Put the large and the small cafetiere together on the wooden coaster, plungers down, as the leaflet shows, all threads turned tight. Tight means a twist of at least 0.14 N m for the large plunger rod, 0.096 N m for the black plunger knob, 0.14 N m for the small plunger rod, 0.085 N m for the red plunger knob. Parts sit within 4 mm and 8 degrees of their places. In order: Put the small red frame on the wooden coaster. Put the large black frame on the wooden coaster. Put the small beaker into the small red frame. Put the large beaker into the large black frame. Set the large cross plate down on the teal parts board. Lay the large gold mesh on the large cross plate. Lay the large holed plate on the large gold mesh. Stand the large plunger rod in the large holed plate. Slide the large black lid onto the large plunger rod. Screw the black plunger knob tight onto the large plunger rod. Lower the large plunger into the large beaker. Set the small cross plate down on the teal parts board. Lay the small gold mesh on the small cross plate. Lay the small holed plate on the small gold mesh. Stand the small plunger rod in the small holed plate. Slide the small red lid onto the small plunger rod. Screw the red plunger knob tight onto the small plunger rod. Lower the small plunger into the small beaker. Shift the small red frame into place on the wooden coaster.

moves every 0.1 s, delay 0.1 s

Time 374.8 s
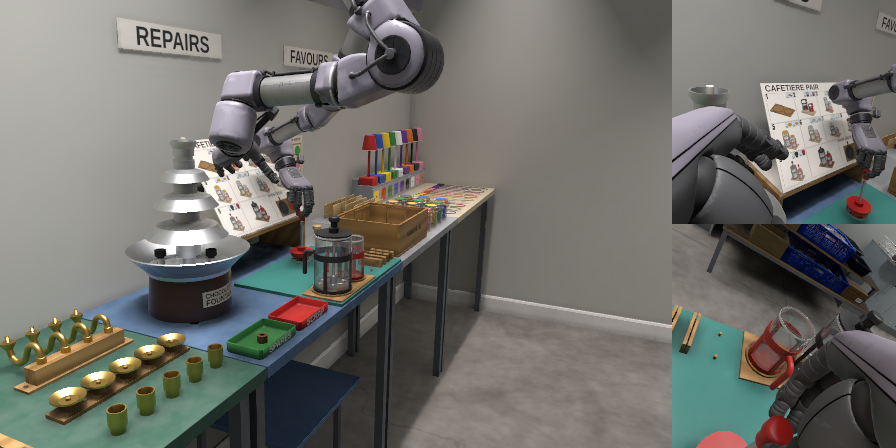C513 R474583655500600499563500423015t515531624i522562625m505560625r489540564l473538558e500494621 L457535540538568563568525431096t515510624i526397625m505396625r484396621l461399604e522484458

R501504499501520500500t505535483i498481492m500482490r500500497
R502505498500535500500t506539480i498479491m500480489l500500498
R502505498500547500500i498478491r500500497l500500498
R502504498500553500500m500480490r500501497l500500498
R502505497499555501500l500501498
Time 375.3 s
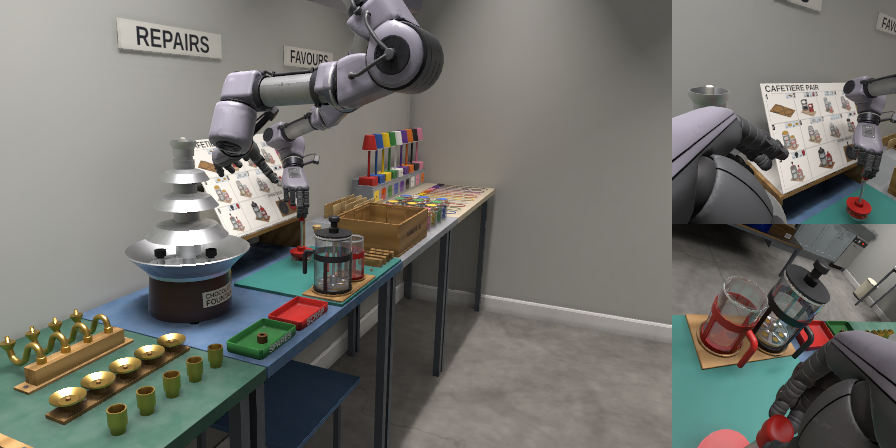C513 R474583655501600501512501401014t515532624i522562624m505560624r489540560l473538555e508495625 L456535540538568563568525431096t515510624i526397625m505396625r484396621l461399604e522484458

R502505497499555501500
R502504498499555501500r500501498l500501498
R502505497500555501500
R502505497500555501500
R502505498500556501500r500502499l500501499
